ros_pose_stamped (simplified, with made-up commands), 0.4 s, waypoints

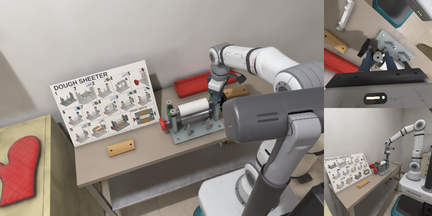R 409 17 924, -1 -1 -100, -67 74 0, 36. Base. Camera -227 367 1697, 65 -11 -75, -28 -95 -10
pose: {position: {x: 0.4090, y: 0.0171, z: 0.9235}, orientation: {x: 0.359, y: -0.933, z: 0.001, w: 0.004}}
gripper: {position: 0.0362}
base: {forward: 0.0000, left: 0.0000, turn_left: 0.000}

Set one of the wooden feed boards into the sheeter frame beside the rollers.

pose: {position: {x: 0.4321, y: -0.0106, z: 0.9435}, orientation: {x: 0.360, y: -0.933, z: 0.001, w: 0.004}}
base: {forward: 0.0007, left: 0.0001, turn_left: -0.001}
